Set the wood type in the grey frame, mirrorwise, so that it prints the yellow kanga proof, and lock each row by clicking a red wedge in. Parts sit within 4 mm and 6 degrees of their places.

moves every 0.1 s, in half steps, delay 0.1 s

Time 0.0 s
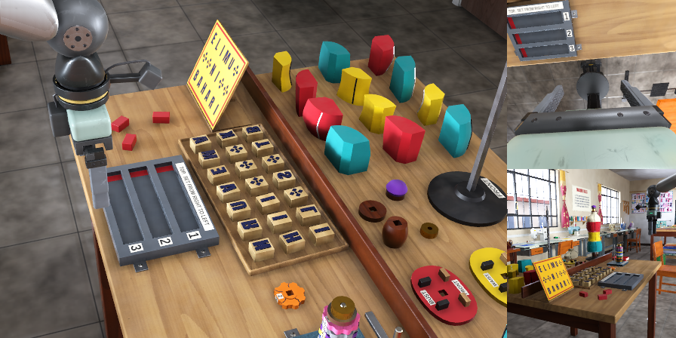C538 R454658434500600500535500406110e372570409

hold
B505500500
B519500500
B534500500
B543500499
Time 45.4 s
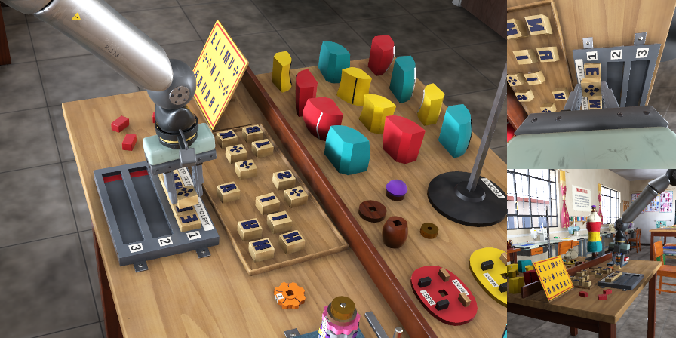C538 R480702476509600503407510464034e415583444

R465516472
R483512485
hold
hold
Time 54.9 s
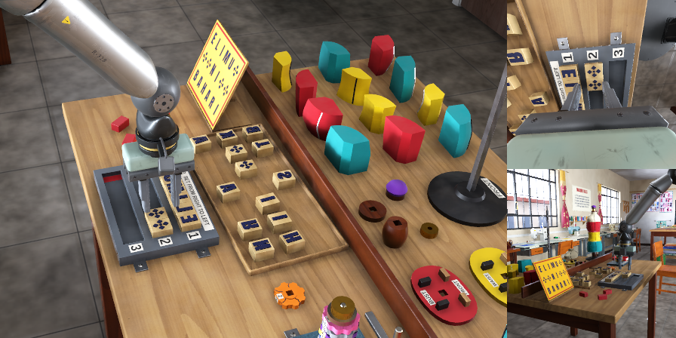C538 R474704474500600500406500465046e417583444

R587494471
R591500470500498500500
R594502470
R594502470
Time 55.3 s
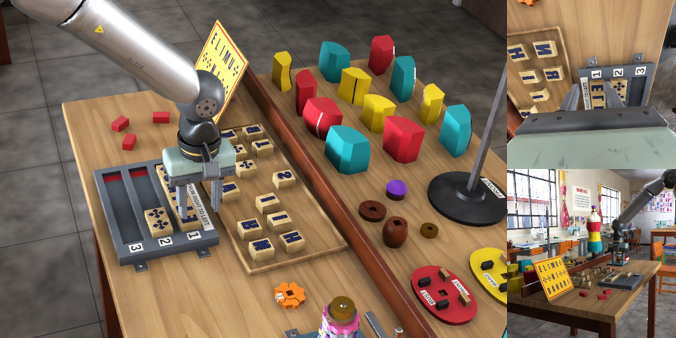C538 R494703468500600500407500464046e428589443

R587504471
R578510475
R559516481
R538520487
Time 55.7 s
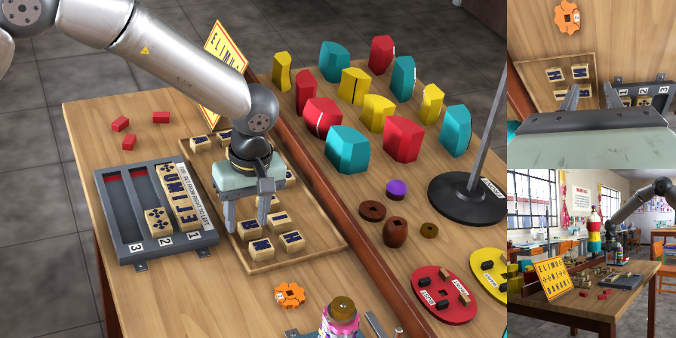C538 R512704461500600500407500464046e439598442

R518514493
R504506499
hold
hold
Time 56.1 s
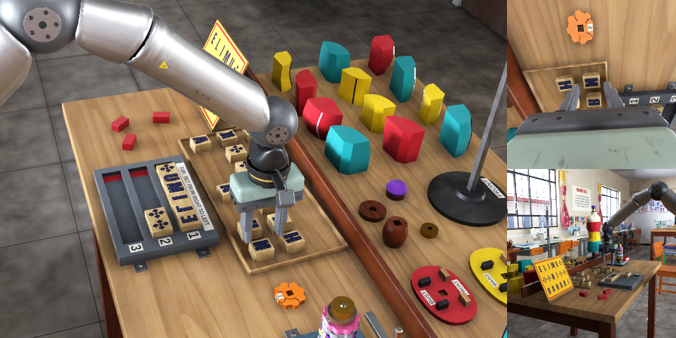C538 R516707460500600500407500464046e441599442

R500522500
R502544499
R503542500
R500526500
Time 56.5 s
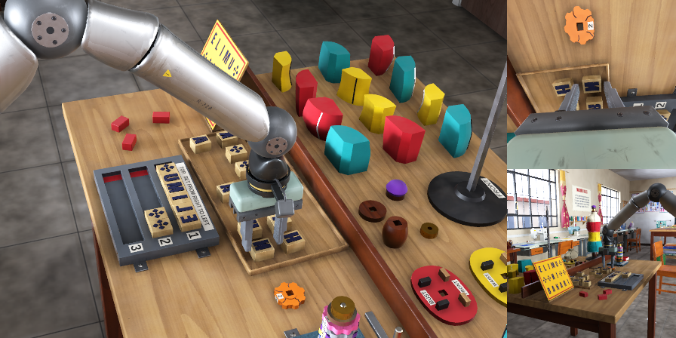C538 R516713460500600500407500464046e444603443

R500512500
hold
hold
R500498500500500500479
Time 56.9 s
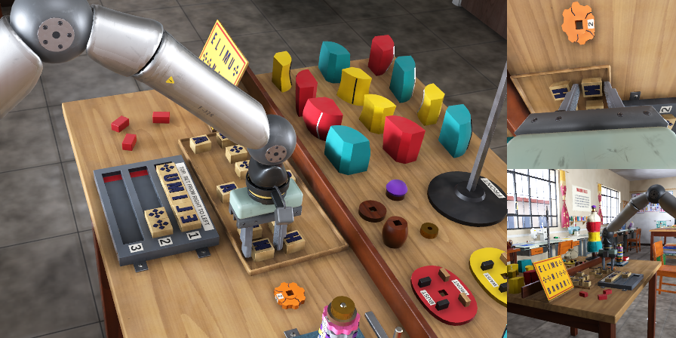C538 R516715460500600500407500464046e444603444

hold
R500500500
hold
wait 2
R500476500
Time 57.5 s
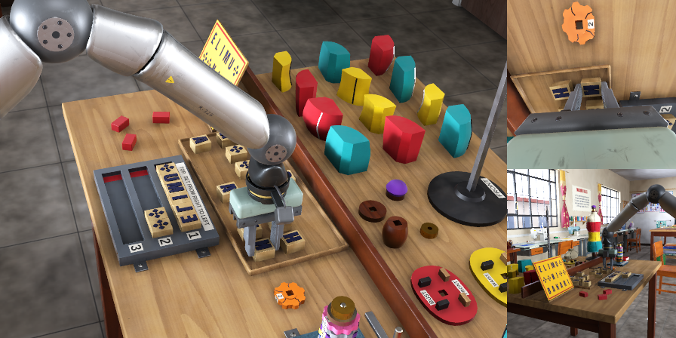C538 R516715460500600500407500464034e444603444

R497454500
R487448506
R473454514
R452466523500500497500
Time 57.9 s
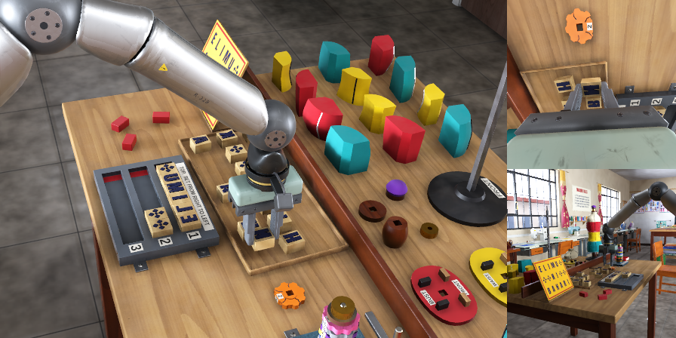C538 R514706461500600500407500464034e439597443

R434480530502500496500
R424490536502500496500
R419496537502500496500
R418500538502500496500
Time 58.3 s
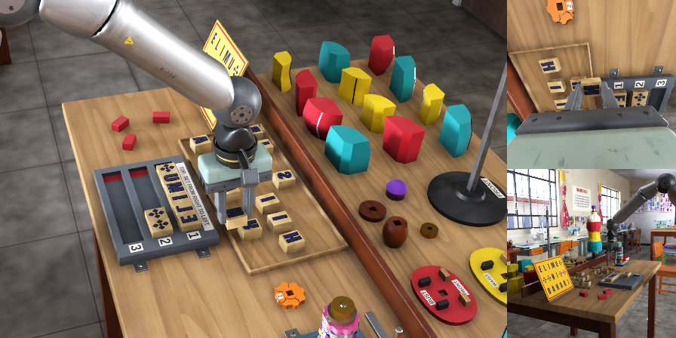C538 R499702468504600501407504464034e426588444

R418500538502500496500
R419500537502500496500
R419500537
R424504536500502497500
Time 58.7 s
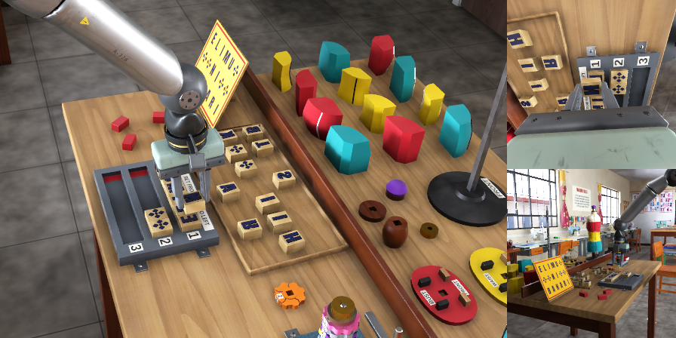C538 R481702477507600503407508464034e415583445

R433508531502500496500
R449512523
R466516515502500499500
R483512508
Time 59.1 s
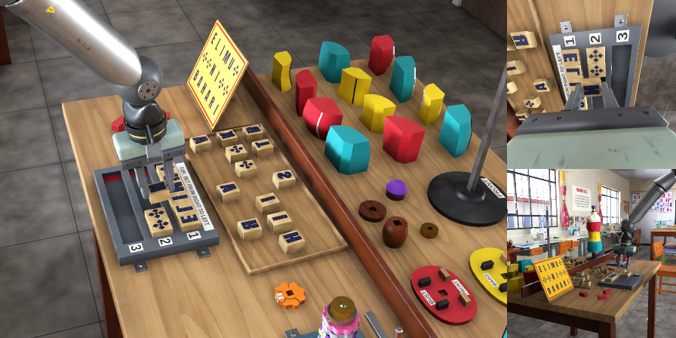C538 R467704483509599504407510465034e409581446

hold
hold
R500518500
R500534500
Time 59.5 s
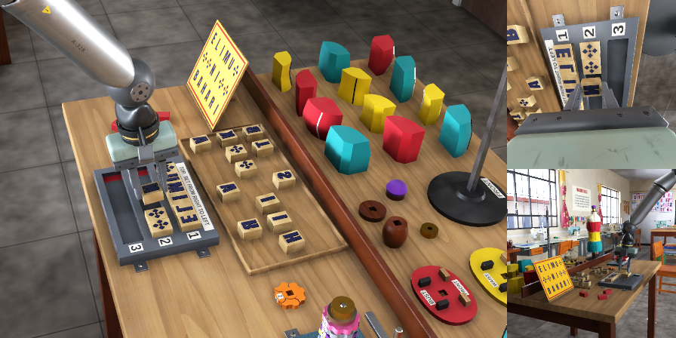C538 R466705483510599504407511465034e409581448

R500530497
R496518495498502501500
R499514496496502511500
R502514496492500519500
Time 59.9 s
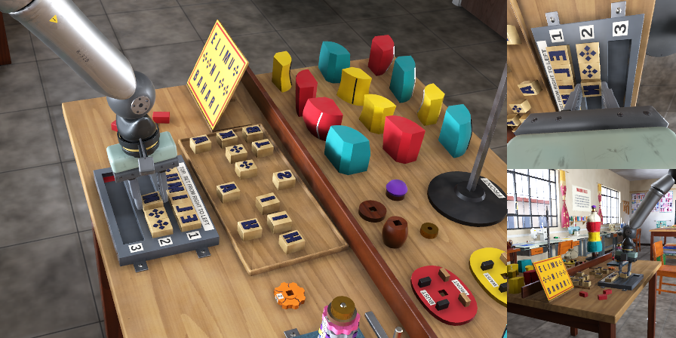C538 R466711483509600503407509465034e413584450

R502512496494500515500
R500506497498500504510
R502502496500500500506
hold
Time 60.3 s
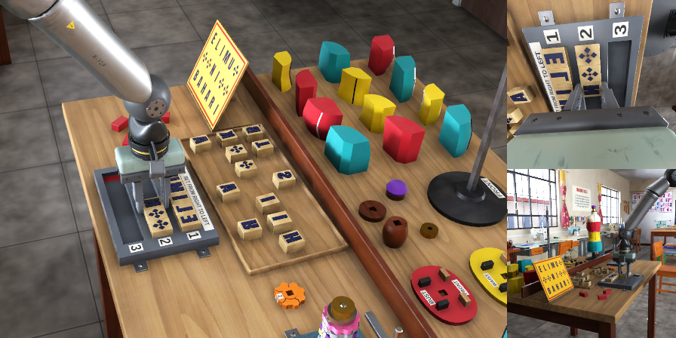C538 R466713482500600500406500465044e416586451

hold
hold
hold
R500478500
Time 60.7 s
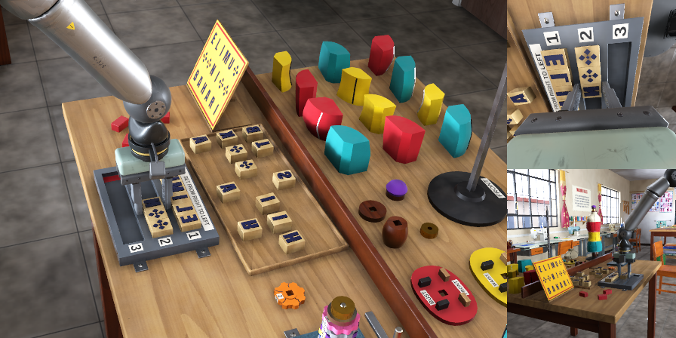C538 R466713482500600500406500465040e416586451

R503456500
R514454499
R532466498500500500506
R556478496
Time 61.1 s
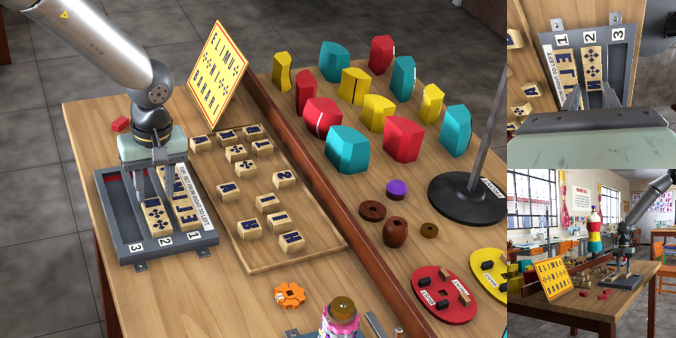C538 R470704482500600500406500465046e414583448

R576488495500498500500
R589496495e551528502
R593498494500498500500
R595500493
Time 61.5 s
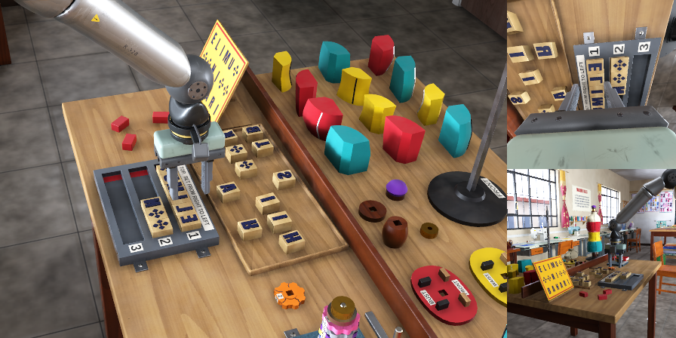C538 R486703481500600500407500464046e421587448

R593500494
R593500494
R593502494499498498500
R589506495
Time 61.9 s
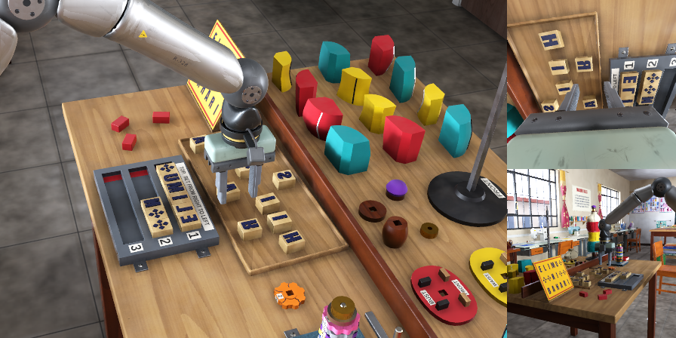C538 R510703479500600499407499463046e437599450

R579510495
R560516495502500499500
R539520497
R518514501
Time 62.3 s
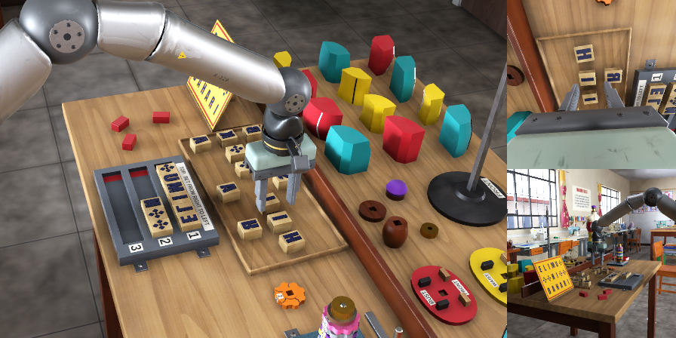C538 R523706478500600500407500463046e446609450

hold
R500500500
hold
R500504500
